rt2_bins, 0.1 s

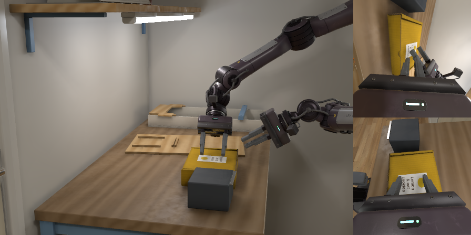R 607 12 78, -2 71 -71, 100 5 2, 56. L 500 8 115, 86 5 -50, 50 3 87, 12. Base. Camera 431 1343 509, 21 -95 -23, -98 -21 0

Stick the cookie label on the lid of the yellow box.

0 128 128 126 128 128 128 124 128 128 128 128 128 128 226 128 128 128
